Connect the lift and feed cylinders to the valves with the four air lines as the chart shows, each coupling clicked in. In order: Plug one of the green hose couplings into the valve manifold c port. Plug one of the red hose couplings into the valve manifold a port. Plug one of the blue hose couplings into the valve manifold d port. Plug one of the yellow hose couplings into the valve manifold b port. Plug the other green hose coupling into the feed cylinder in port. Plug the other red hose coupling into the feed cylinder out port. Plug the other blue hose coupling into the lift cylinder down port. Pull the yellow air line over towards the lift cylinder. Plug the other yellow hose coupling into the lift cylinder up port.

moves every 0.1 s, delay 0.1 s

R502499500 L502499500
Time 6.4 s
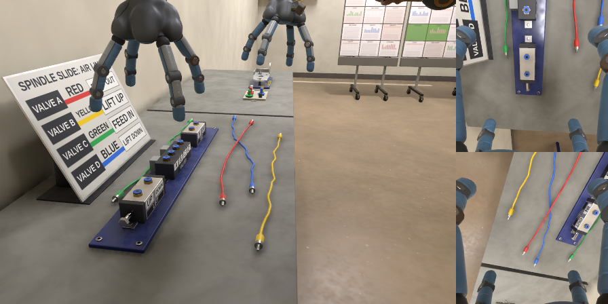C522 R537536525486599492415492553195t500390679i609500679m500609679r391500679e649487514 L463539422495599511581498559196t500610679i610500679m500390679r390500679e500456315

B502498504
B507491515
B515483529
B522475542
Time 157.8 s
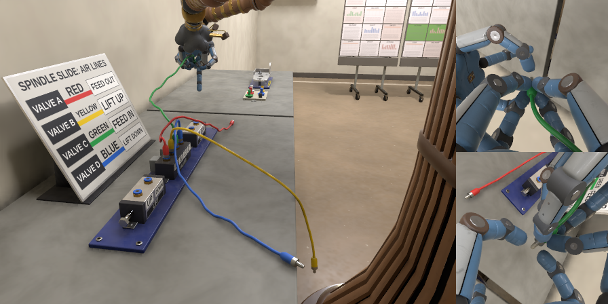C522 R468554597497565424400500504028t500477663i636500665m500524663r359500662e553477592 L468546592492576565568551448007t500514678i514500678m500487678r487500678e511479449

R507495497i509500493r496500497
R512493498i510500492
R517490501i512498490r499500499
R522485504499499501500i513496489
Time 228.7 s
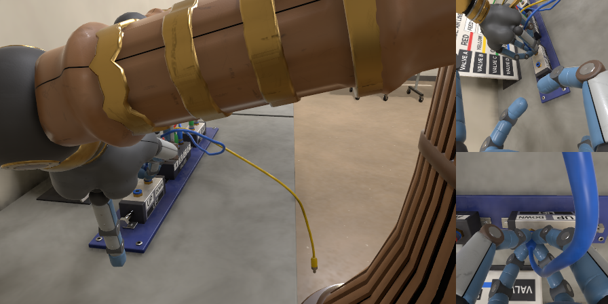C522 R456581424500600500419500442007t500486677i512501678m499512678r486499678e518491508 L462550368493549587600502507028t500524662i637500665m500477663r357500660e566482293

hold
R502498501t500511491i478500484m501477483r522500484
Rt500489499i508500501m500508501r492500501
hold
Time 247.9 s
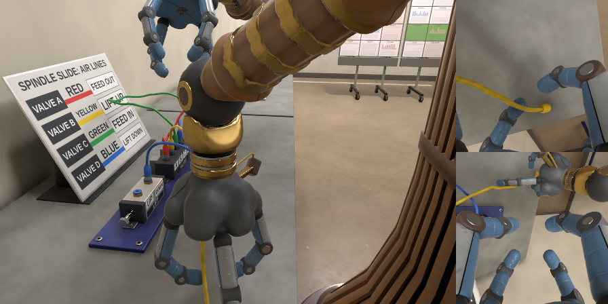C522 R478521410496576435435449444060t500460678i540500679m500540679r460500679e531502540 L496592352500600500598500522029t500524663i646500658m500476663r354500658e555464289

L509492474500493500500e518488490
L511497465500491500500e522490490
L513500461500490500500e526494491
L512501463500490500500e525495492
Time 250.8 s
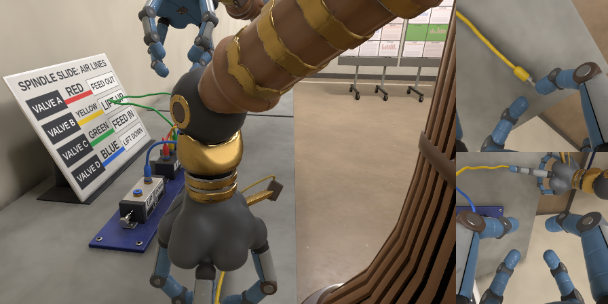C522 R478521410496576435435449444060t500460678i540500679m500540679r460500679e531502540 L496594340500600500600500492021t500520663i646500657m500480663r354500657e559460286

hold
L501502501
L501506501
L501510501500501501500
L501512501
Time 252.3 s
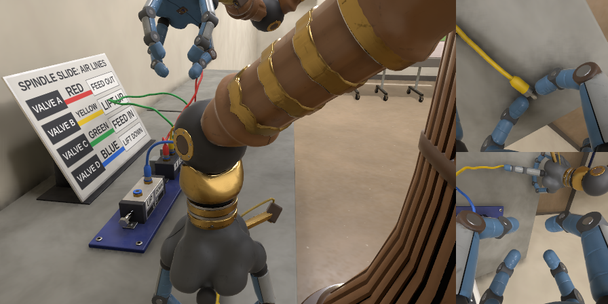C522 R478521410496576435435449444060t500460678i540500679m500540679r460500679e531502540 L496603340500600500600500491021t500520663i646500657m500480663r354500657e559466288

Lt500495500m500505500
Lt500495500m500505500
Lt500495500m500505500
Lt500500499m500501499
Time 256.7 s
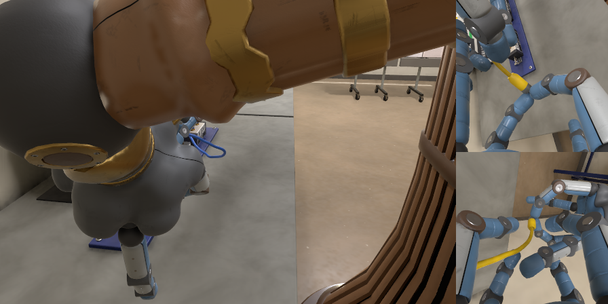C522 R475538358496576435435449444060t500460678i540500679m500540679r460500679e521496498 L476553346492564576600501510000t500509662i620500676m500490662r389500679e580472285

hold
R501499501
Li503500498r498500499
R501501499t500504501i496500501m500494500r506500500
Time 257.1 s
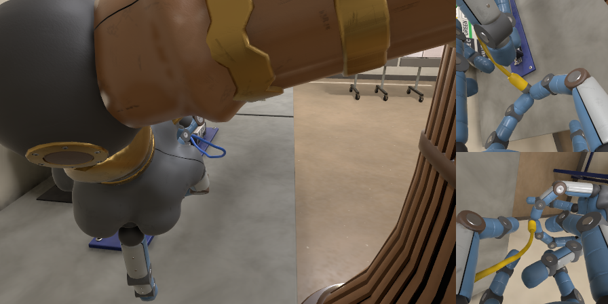C522 R475538358496576435435449444060t500460678i540500679m500540679r460500679e521496498 L476553346492564576600501510000t500509663i626500673m500490662r387500678e580472285

R502504497
R503507494500500501500t500505500i495500500m500494500
R503510492t500506500i494500500m500494500r506500500
R503511491t500506500i494500500m500494500r506500500
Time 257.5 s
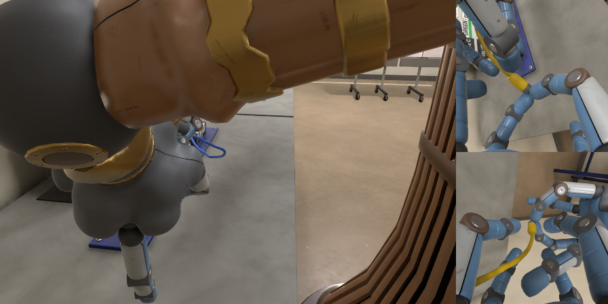C522 R475541356496576435435449444051t500464679i536500679m500535679r465500679e522496497 L476553346492564576600501510000t500509663i626500673m500490662r385500677e580472285

R503510492t500505500i494500500m500494500r506500500
R503507494t500506500i494500500m500494500r506500500
R502505496t500506500i494500500m500494500r506500500
R501502498t500506500i494500500m500494500r506500500
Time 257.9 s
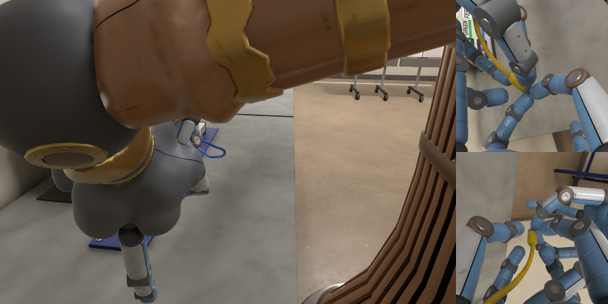C522 R476546352496576435435449444035t500473679i529500680m500527679r472500679e523497492 L476553346492564576600501510000t500509663i626500673m500490662r385500677e580472285

Rt500506499i493500499m500494499r506500499
Rt500506499i493500499m500493499r506500499
R502499501t500505500i494500500m500494500r506500500
Rt500504500i495500500m500495500r505500500
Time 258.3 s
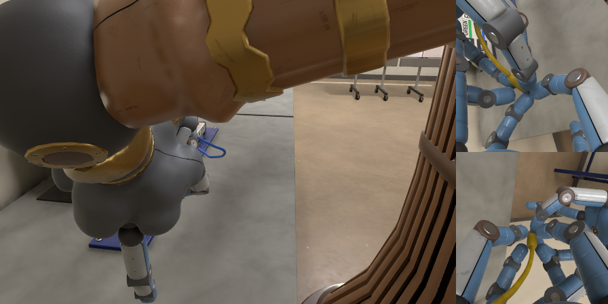C522 R476546351495576435435448444022t500479679i522500679m500521679r479500679e523497492 L476553346492564576600501510000t500509663i626500673m500490662r385500677e580472285

Rt500504500i495500500m500495500r505500500
R501499501t500505500i494500500m500494500r506500500
Rt500505501i494500500m500494500r506500500
Rt500499500i494500499m500499499r500500499
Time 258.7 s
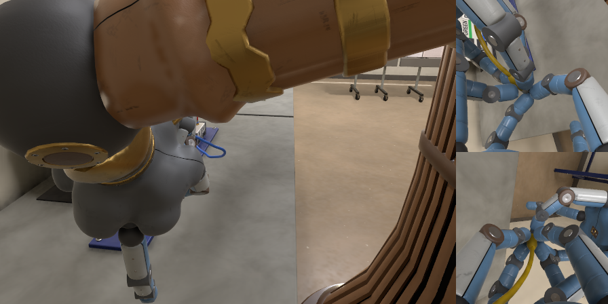C522 R476546351495576435435448444012t500484679i516500679m500516680r484500680e523497492 L476553346492564576600501510000t500509663i626500673m500490662r385500677e580472285

Rt500512492i482500488m500481488r519500488 Lt500490492i503500498m500516487r499500500
Rt500524483i466500474m500464473r535500474 L501498502t500488490m500519484
Rt500526482i464500471m500462471r538501471 Lt500491493i502500498m500514488r501500501
Rt500522485i468500476m500466475r534501475
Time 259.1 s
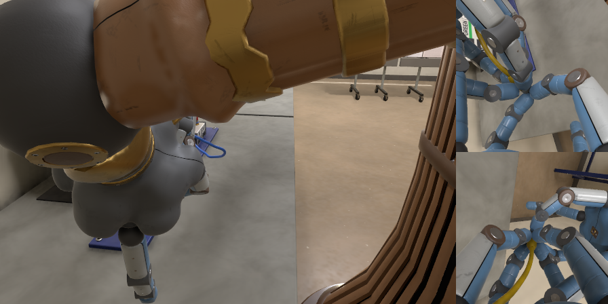C522 R476546351495576435435448444008t500486678i513500679m500514679r485500679e523497492 L476553346492564576600501510000t500509662i626500673m500490663r384500677e580472285

Rm500467476r533501476 Lr501500500
Ri469500477 Li505500497
hold
hold
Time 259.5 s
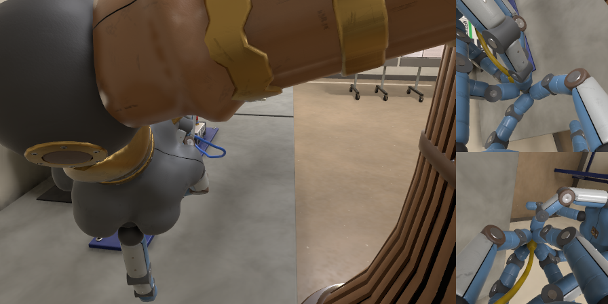C522 R476546351495576435435448444008t500487678i513500678m500514679r486500679e523497492 L476553346492564576600501510000t500509663i623500675m500490663r386500677e580472285

Lt500496496i501500500m500508494
Lt500499500i495500503m500501500
Lt500501500m500499500
Lt500502500i496500502m500498500
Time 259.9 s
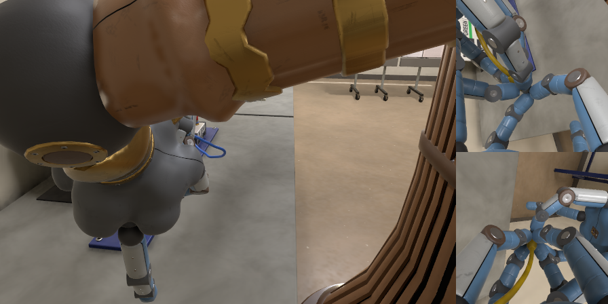C522 R476546351495576435435448444008t500487678i513500678m500514679r486500679e523497492 L476553346492564576600501510000t500509663i625500673m500490663r385500677e580472285

Lt500503500i498500501m500497500
Lt500505500i504500498m500495500r495500498
Lt500510500i514500491m500491500r484500492
Lt500511500i518500488m500489500r483500491
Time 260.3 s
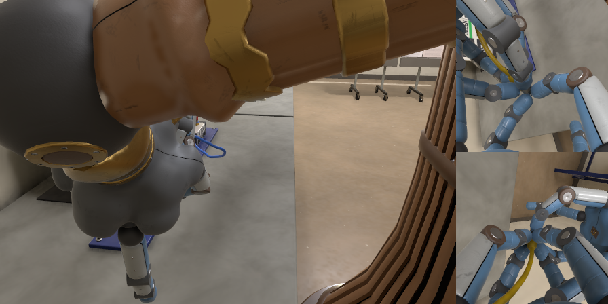C522 R476546351495576435435448444008t500487678i513500678m500514679r486500679e523497492 L476553346492564576600501510008t500514663i625500674m500486663r383500676e580472285

Lr483500490
Li512500490r484500489
Rt500524483i465499472m500462471r537501471 Li512500490r487500490
Rt500527481i461499468m500459467r541501467 Lr491500493
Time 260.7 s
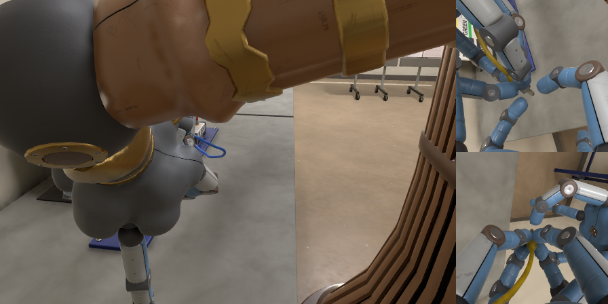C522 R476546351495576435435448444008t500487678i513500678m500514679r486500679e523497492 L476554346492564576600500510027t500523663i635500667m500477663r361500663e580472285

R502500501500500500500t500530478i458499464m500456462r544501463 L501498499i512500489r495500496
L502498496i512501489
R502501500 L503498491
L503498483i512501488e498497499
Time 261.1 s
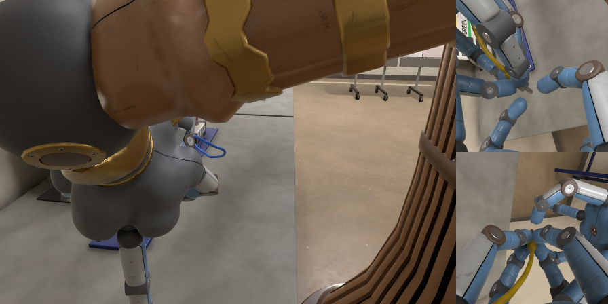C522 R476546351495577436435449444007t500487678i513500678m500514679r486500678e523497492 L476554344492565576600500510028t500523663i639500664m500476663r355500658e581472285

Rt499528480i460499467m500458466r542501466e498496497 L504496476i512500488r499500499
Rt499523485i467499475m500465474r535501474 L504492470500500499500i509500492
R500498505501501500500t499521486i469499477m500467476r533501476 L504487468i505500496
R499500510503501500500t499521486 L504482468500500500500i501500499
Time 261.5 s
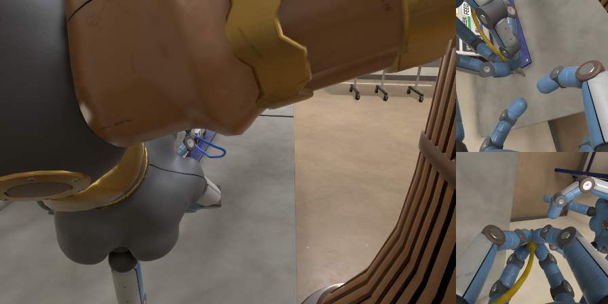C522 R476546351495576436435449444008t500487678i513500678m500514679r486500678e523496492 L477551333492564576599500510028t500523663i648500656m500476663r355500659e581469284

R496500519506502500500t499521486 L500482477501500500500i497500503r498500498
R493501530510503499500 L494486493502501500500
R489502539514505499500t499523485i467499475m500465474r535501474 L488494513504501501500e481505504
R486502546516506499500t499526482i463499470m500461469r539501469 L482501530505501501500e478511507
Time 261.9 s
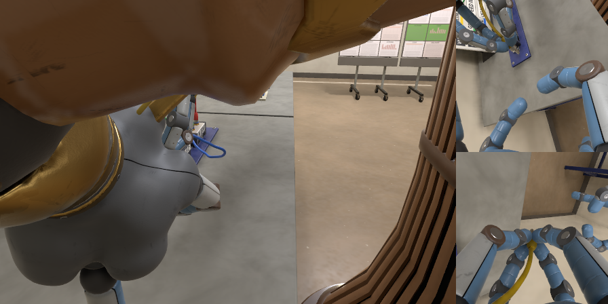C522 R473547359493582443433454442008t500486678i513500678m500514679r486500678e521495495 L476545325493563577600500510028t500523663i646500657m500476663r356500659e581467284

R485502549517506498500t499529479i459499466m500457465r543501465 L479506540506501501500e475519511
R486503550518505498500t499530478i458499464m500456463r544501463 L478508544507501502500e474523514
R486502549519505498500t499530478 L480507542506501502500e475522515
R486503549519506498500t499530478 L483506537505500501500e477519514
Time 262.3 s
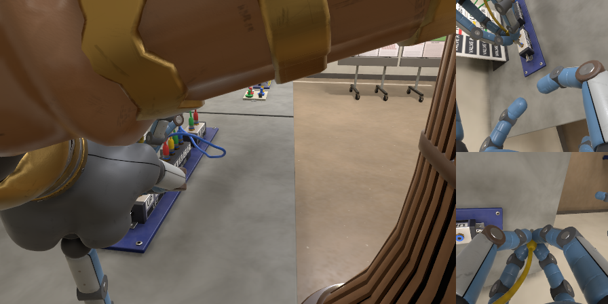C522 R466550383491594468426472438007t500487678i513500678m500514679r486500678e516487501 L466548343493554584600501507028t500523663i646500657m500476663r356500659e569476289

R486503548518506498500 L487504529504500501500e482515512
R486506546517506499500 L491503520503500501500e486511509
R487512538514505499500 L496501512502500501500e491506506
R488520528511503499500
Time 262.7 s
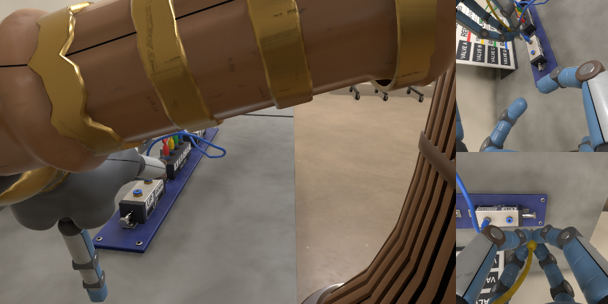C522 R459553404491599493421488440007t500487678i513500678m500514679r486500678e513482502 L460550354494549587600501507028t500523663i646500657m500476663r356500659e564480292

R490526518507502499500
R493530509e503504487
R495529504e503504488
R498523502
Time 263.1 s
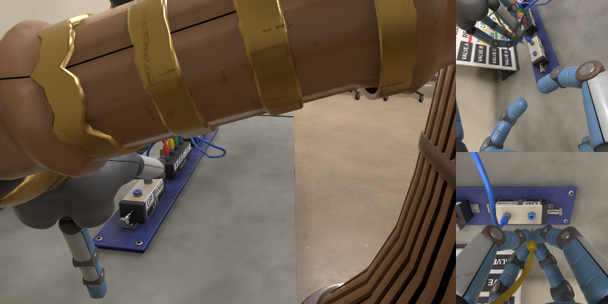C522 R455563410493600501419495442007t500487678i513500678m500514679r486500678e514483499 L460550354493549587600502507028t500523663i646500657m500476663r356500659e564480292

R500515501500500501500
R501509502 L501498501
R501504501i457500463m500456462r544500463
R502501501
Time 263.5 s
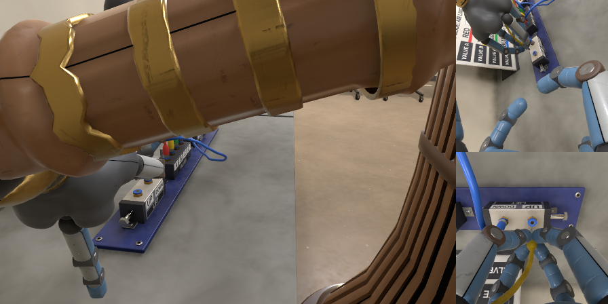C522 R453572411492600502419495442007t500487678i513500678m500514679r486500678e515486497 L460550354493549587600502507028t500523663i646500657m500476663r356500659e564480292

hold
hold
R501499501
hold
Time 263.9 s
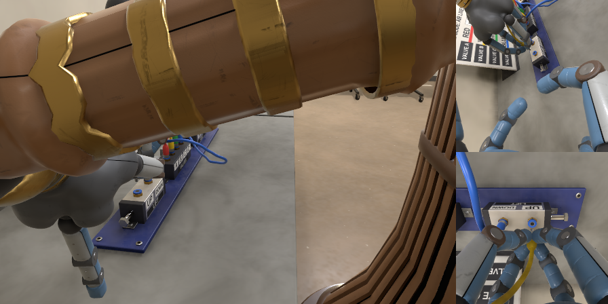C522 R454572411492600501419494442007t500487678i513500678m500514678r486500678e515486497 L460550354493549587600502507028t500523663i646500657m500476663r356500659e564480292

R501500501
R502502501
R502505500500500501500
R502507500
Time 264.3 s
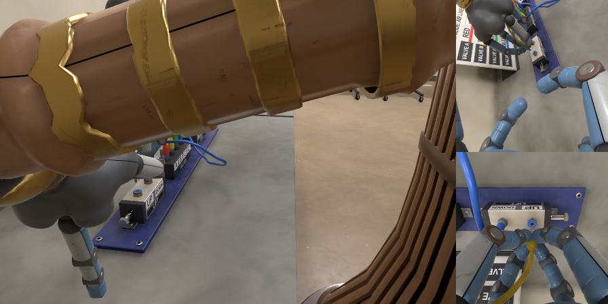C522 R454573411492600501419494442007t500487678i513500678m500514678r486500678e516486497 L460550354493549587600502507028t500523663i646500657m500476663r356500659e564480292

R501508501501500501500
R501508501
R502507501500499501500
R501506501
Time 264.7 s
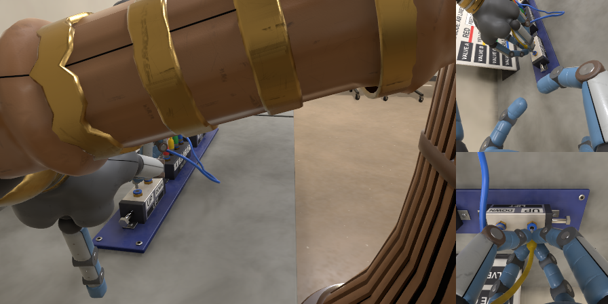C522 R454576410491600503419494442007t500487678i513500678m500514678r486500678e516487495 L460550354493549587600502507028t500523663i646500657m500476663r356500659e564480292

R501505501
R502503501
R501503501
R501502501
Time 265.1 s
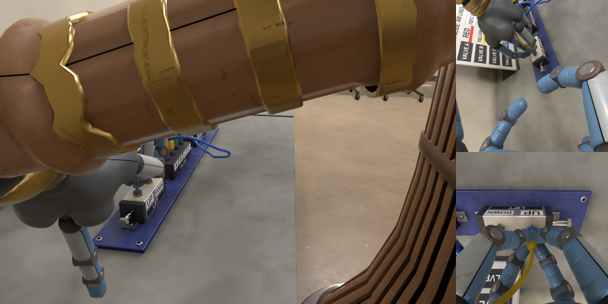C522 R454579410491600502419494441007t500487678i513500678m500514678r486500678e517488495 L460550354493549587600502507028t500523663i646500657m500476663r356500659e564480293

hold
hold
hold
R502505501
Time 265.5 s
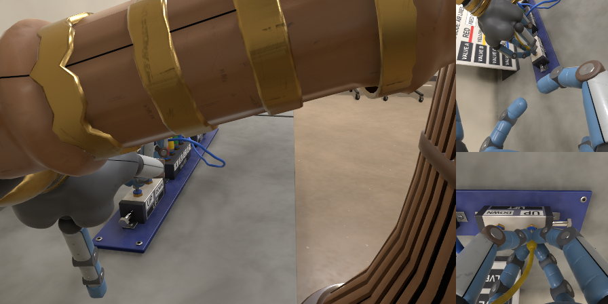C522 R454579410491600502419494441007t500487678i513500678m500514678r486500678e517488495 L460550354493549587600502507028t500523663i646500657m500476663r356500659e564480293

R502509501
R501511501
R501512501
R502512502
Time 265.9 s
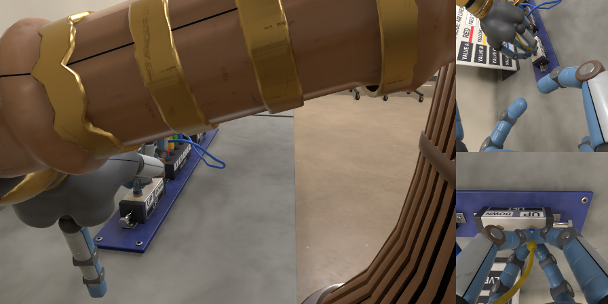C522 R453580410491600502419494441007t500487678i513500678m500514678r486500678e517489494 L460550354493549587600502507028t500523663i646500657m500476663r356500659e564480293

hold
hold
hold
R501502501
R501498501
